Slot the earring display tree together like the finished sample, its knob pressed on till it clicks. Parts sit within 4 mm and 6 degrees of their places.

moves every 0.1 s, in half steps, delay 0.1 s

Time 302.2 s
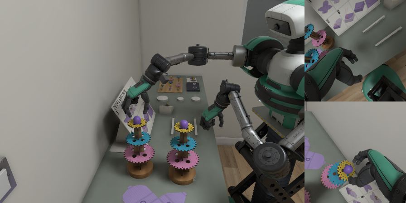C526 R481610456497600501404497472052t515513624i524581625m507581625r490540566l479539559e554574533 L568646478532595508593471478046t515484624i524423625m506423625r490460566l478461560e589622390

R516502613489496514500t500482499i499516500m500518500
R518510616489496514500t500485498i499511500m500515500
R518510612489494514500
R517510609489494514500i500505499
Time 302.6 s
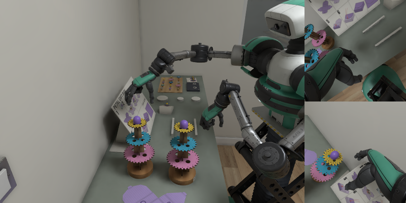C526 R483608477487599493406485470095t515492624i523601625m507602626r490540566l479539559e562578557 L568646479532595508593471478046t515484624i524423625m506423625r490460566l478461560e589622390

R514508591491496513500
R510506563492498509500
R505502534495498505500
hold
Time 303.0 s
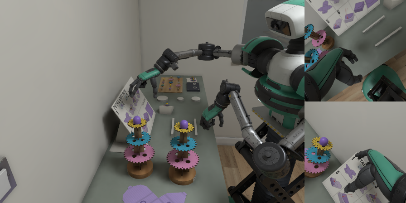C526 R486610495478597486408475469096t515488623i524606624m507606626r490540566l479539559e575581573 L568646479531595508593471478046t515484624i524423625m506423625r490460566l478461560e589622390

hold
hold
hold
hold
